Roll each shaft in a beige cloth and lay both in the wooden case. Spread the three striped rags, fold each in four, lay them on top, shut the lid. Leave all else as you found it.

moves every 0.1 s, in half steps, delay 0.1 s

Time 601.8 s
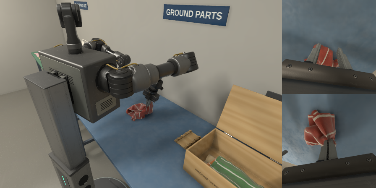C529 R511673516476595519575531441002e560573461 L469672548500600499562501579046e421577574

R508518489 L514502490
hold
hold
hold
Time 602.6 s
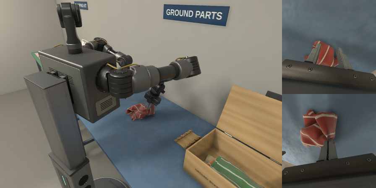C529 R513677513474594521574533441002e562577457 L472672546500600499562500579046e424576572

L500498500
hold
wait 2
L507510495500502500500
L514524492500508500497
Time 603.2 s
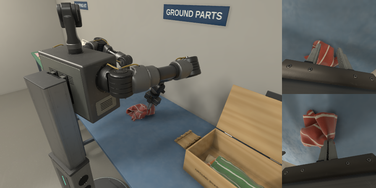C529 R513677513474594521574533441002e562577457 L472672546500600499562500579046e424576572

L521540485500512500500
L527548483500516500500
L530554481500518500500
L529554483502518500497
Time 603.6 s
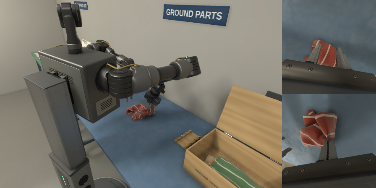C529 R513677513474594521574533441002e562577457 L476679543500600499567501574043e429581569

L523550486502514500500
L516542489
L512538492
L507538493
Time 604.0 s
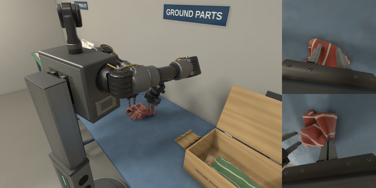C529 R513677513474594521574533441002e562577457 L481689540499600500574501567040e435588564

L505536495
L503532494e508516489
L503522496
L500514498
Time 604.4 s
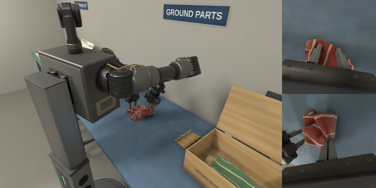C529 R513677513474594521574533441002e562577457 L482696539499600500574501567040e436593561

L500508500
L500506500
hold
hold
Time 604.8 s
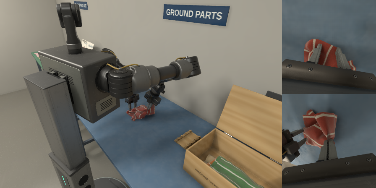C529 R513677513474594521574533441002e562577457 L482698539500600500574500567040e437594561

hold
L500506500498500500495
hold
hold
hold
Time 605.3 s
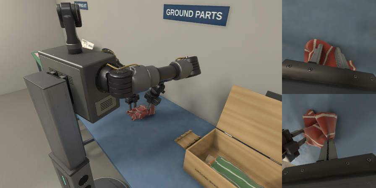C529 R513677513474594521574533441002e562577457 L483698539500600499574500567035e437594561

L498506500500500502495
hold
hold
hold
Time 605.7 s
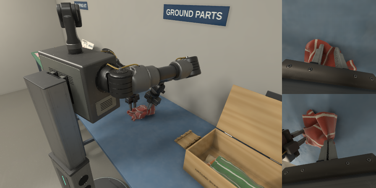C529 R513677513474594521574533441002e562577457 L483698539500600499574500567030e437594561

L498506500500500500496
hold
L498506500500500500496
hold
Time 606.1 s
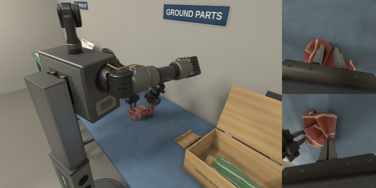C529 R513677513474594521574533441002e562577457 L483698539500600500574500567023e437594561

L498506500500500502497
hold
hold
L498506500500500500497
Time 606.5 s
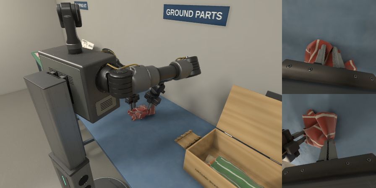C529 R513677513474594521574533441002e562577457 L483698539500600500574500567020e437594561

hold
L498506500500500500496
hold
hold
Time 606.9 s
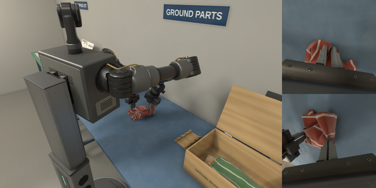C529 R513677513474594521574533441002e562577457 L483698539500600500574500567013e437594561

L498506500498500502493
L498506500498500502493
L498506502500500500495
hold
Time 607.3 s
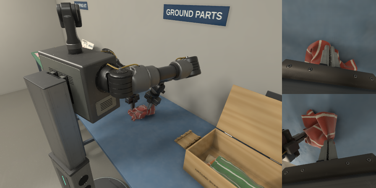C529 R513677513474594521574533441002e562577457 L483698539500600499574501567002e437594561

hold
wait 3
R502490500 L498490500
R506480499498500498500 L496476499
R508472499 L496462499
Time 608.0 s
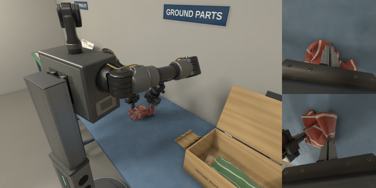C529 R513677513474594521574533441002e562577457 L482697539500600500574500567002e437594561

R509470497496500497500 L494456497
R509466497496500497500 L496454497
R511464498497500495500 L497454495
R513462498497500495500 L497452495498500498500
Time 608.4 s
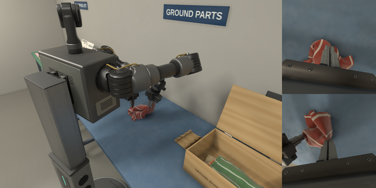C529 R515671513476595519574531441002e562572457 L482689539500600500574500567002e435589563

R513462496495500495500 L495448491495500495500
R513460496495500495500 L496444489493500495500
R513458498495500493500 L494442487493500493500e476460520
R513458496495500493500 L496440487493502493500
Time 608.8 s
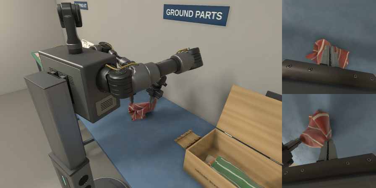C529 R518663512479596516575527440002e562565457 L481679537503600497574500567002e432582566

R515458497495500495500e494456499 L497442485493502493500
R515458495497500495500 L497442485493500493500
R515458495497500495500 L497442483495498493500
R515458495497500495500 L499442484495496495500
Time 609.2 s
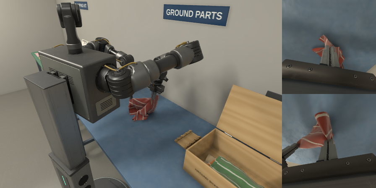C529 R521655512483598513576522439002e561557456 L480667534508599493575499567002e428575570

R517458495497500495500 L502442480494492497500
R518460493496500497500 L504446478494486497500
R518462491496500497500 L506446477494484497500
R518460491496500497500 L506446477494482499500
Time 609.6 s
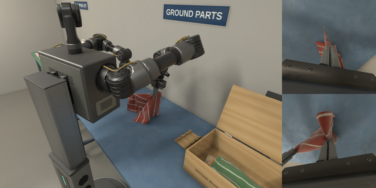C529 R524647510485598511577519439002e561550454 L480656531512599490571499571002e425569571

R516460489497500495500 L506444477494482499500
R516460491497500495500 L507444475494482499500e503458492
R516464491 L506446477494484499500e501462494
R516468493496500497500 L506452479496486499500
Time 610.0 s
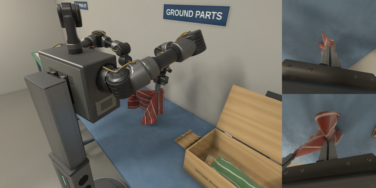C529 R527639508488599509577515438002e560545451 L482645526514598488562501579002e425562570

R513472494 L505462483496488499500
R507484497498500498500 L504478491
hold
L500498500
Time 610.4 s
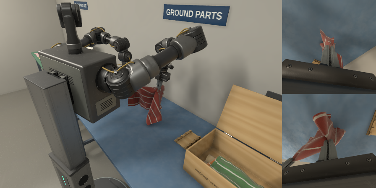C529 R530633507489599508577514438002e560541449 L483637523516598487555502583002e426557569

R500500500
hold
hold
L500500498500498500500
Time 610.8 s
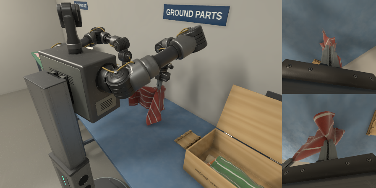C529 R530633507489599508578513438002e560541449 L483637523516598487555502583002e426557569

hold
hold
hold
hold
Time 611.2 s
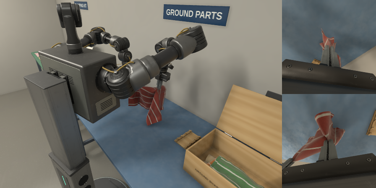C529 R530633507489599508578513438002e560541449 L483637522516598487555502584002e426557569

hold
hold
hold
hold
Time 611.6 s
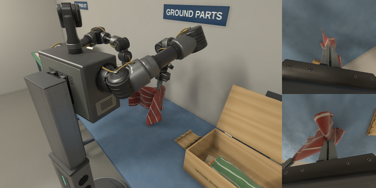C529 R530633507489599508578513438002e560541449 L483637522516598487555502584002e426557569

hold
hold
hold
hold
hold
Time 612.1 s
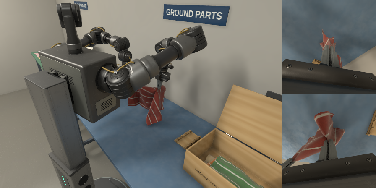C529 R530633507489599508578513438002e560541449 L483637522516598487555502584002e426557569

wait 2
R498512502 L496510501
R495526503 L494522501500502500500
R493538505e496520520 L491532505
R492540509e496520520 L490534508502502500500
R485540514 L483532515
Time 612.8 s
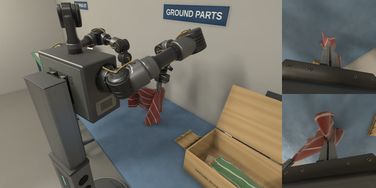C529 R529638508489599508578513438002e560543451 L482641523516598487555502583002e425560570

R476538518 L476528520
R469534525 L469526525500500502500
R464532530 L464526530502502502500
R463530534 L461524534
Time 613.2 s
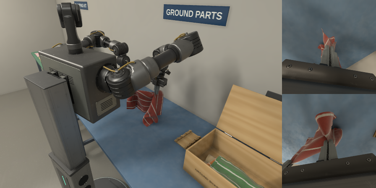C529 R525645511489599508578513438002e558548457 L478647526515598487556502583002e422564573

R462530532 L461524534502502500500
R464532532 L462524532
R464534530 L464524530502502502500e463510516
R464536532e470526541 L464528530e465512516
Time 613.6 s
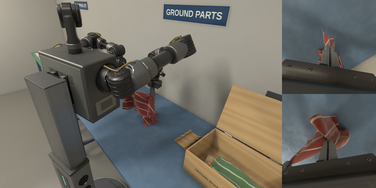C529 R517652518489599508578513438002e553553466 L470652533515598488557502582002e414568576

R462540530e468524541 L464530530e463516516
R464542530e468530541 L464524530502502500500e461514515
R464546528 L466516529e461506513
R466542529 L469504525e464498510
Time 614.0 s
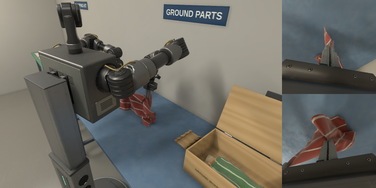C529 R510660524489599508578513438002e547559474 L463657539513598489558502581002e406571579

R469544527 L471502523e466500506
R469546527 L474500522502502502500
R466544529 L476498520
R466544529 L478498520
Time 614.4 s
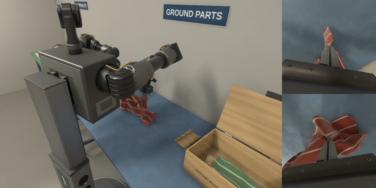C529 R504669530489599508578513438002e541567481 L458658544513599489559501581002e399570581

R466546529 L478500518
R467544527 L481500517502502500500
R469540525 L483500513
R474534522 L488498510502502502500
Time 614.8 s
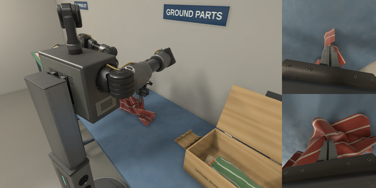C529 R497677536489599508578513438002e533575487 L454658548512599490560501580002e394570582

R478530518 L488500508
R479528517 L491500506
R479526517 L493500505502502500500
R479526517 L493498505
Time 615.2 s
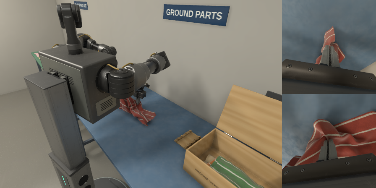C529 R492684540489599508578513438002e527581491 L451658550511599490561501580002e392570582

R481524515
R488514508 L496498501500500502500
R495506503
L500498500
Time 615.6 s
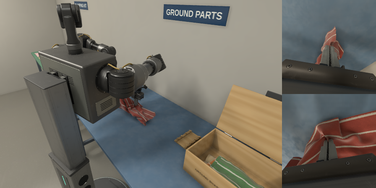C529 R488688542489599508578513438002e522585493 L450658550511599491561501579002e392570582

hold
hold
hold
hold
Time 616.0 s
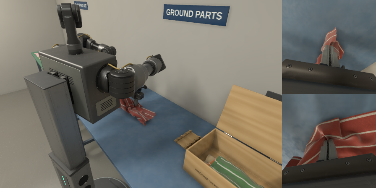C529 R488688543489599508578514438002e522585493 L450658550510599491561501579002e392570582

R502500498500500500512
hold
hold
hold
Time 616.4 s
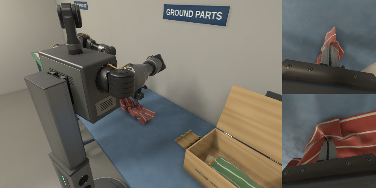C529 R488688542489599508578514438007e522585493 L450658550510599491561501579002e392570582

R498500500500500500514
R498498500
R500494500500500500508
R500490500
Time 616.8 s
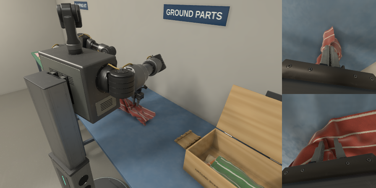C529 R488688542489599508578514438028e522585493 L450658550510599491561501579002e392570582

R500484498
R503474494500500498500
R510464490498500498503e511464498
R513454484496500497500
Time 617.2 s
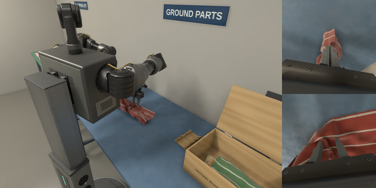C529 R488685542489599508578513438036e523582492 L450658550510599491561501579002e392570582

R516450478496502497500
R517458473497512495500
R522470469494522497500
R522480467494532497500
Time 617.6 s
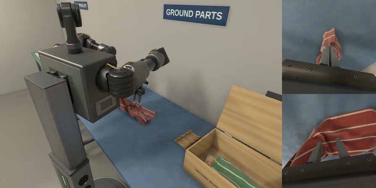C529 R491676538492599507576510436039e527574491 L450658550510599491561501579002e392569582

R524488468494536497503
R522492465494538497500
R522494465494540497500
R523494463494540497500
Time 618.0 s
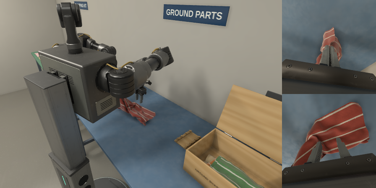C529 R496673532495600505559507420042e533573488 L450658550510599491561501579002e392569582

R522494465496538497500
R523494463496538499500
R525494464494540497500
R525496464494540497503e521496483
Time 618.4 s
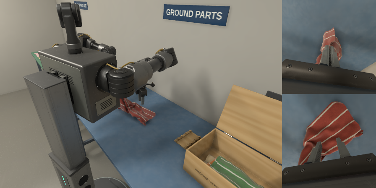C529 R500672525498600503536503407042e538573484 L450658550510599491561501579002e392569582

R520498465494538497500
R520502465496538499500
R518504467498538500500
R518506467500540500500
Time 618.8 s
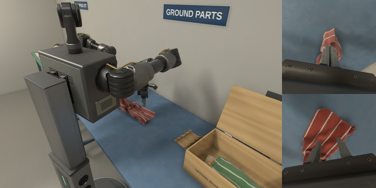C529 R505672518500600500509500400045e543573480 L450658550510599491561501579002e392569582

R516508466500540500500
R516510468500540500500
R516510468500538500500
R516512468500538500500
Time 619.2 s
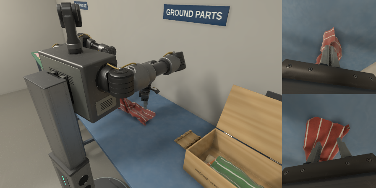C529 R508673511500600500481500402045e548576475 L450658550510599491561501579002e392569582

R516510466500538500500
R516510466500540500500e523508474
R516510468500538500500e521510475
R516512468498538502500e518510477
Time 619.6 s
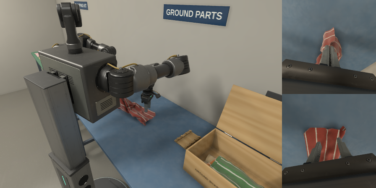C529 R512675505500600500456500410045e553579470 L450658550510599491561501579002e392569582

R513510474500532502500
R507504485500520500500
hold
R500500500
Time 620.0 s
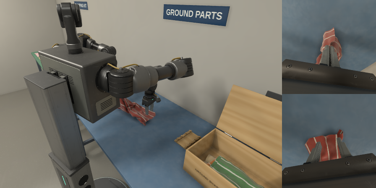C529 R514677500499600500438500422045e556581465 L450658550510599491561501579002e392569582

R500500500
hold
R501502504
R506508513
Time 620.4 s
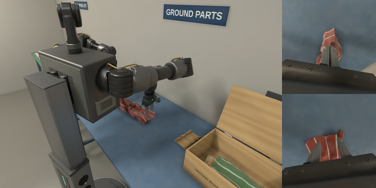C529 R514677500500600500438500422045e556581466 L450658550510599491561501579002e392569582

R510518524
R516526537
R518532546
R521536551
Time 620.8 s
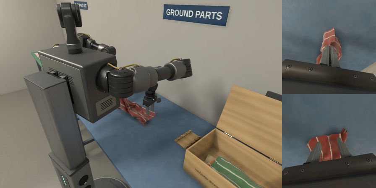C529 R516680504500600500438500422045e555583467 L450658550510599491561501579002e392569582

R518538546
R514536535
R510536524
R507536516
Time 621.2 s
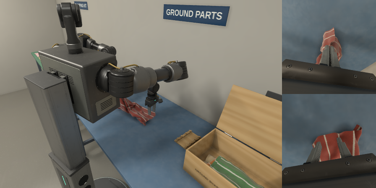C529 R520687513499600499438499422045e550587471 L450658550510599491561501579002e392569582

R505536509
R503534507
R501530504
R502520502
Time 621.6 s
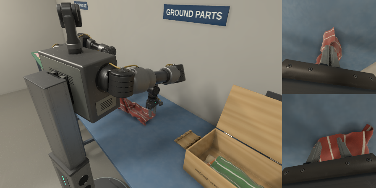C529 R521695516499600500438499422045e548593472 L450658550510599491561501579002e392569582

R502512502
R500508500500500500497
R503504505500498500496
R508504514500498500509
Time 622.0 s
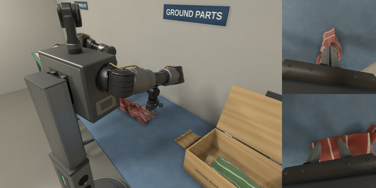C529 R521698516500600500438500422045e547595473 L450658550510599491561501579002e392569582

R514504523500496500500
R517504529500496500500e485494518
R519504532500494500500
R519504532500494500500
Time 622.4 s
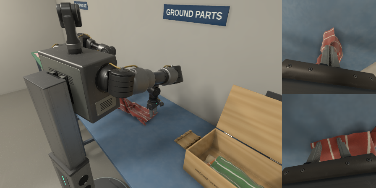C529 R523698520500600500440500420044e545594475 L450658550510599491561501579002e392570582

R519504532500494500500
R521504532500496500500
R520504534500496500500
R518504534500494500500
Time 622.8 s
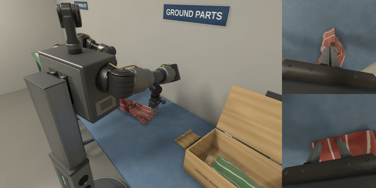C529 R527698526500600500442500418044e542594478 L450658550510599491561501579002e392570582

R519504532500494500500
R519504532500494500500
R519504532500496500500
R519504532500496500500
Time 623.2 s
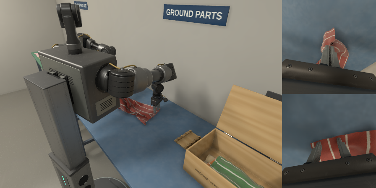C529 R530698533500600500446500416044e537594482 L450658550510599491561501579002e392570582

R519504532500494500500
R519504530
R514498525500496500500
R508488514
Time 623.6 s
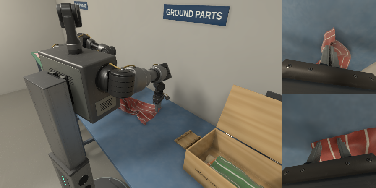C529 R534698539499600500448500414044e530596486 L450658550510599491561501579002e392570582

R502474502
R499462494
R497458485
R492460474
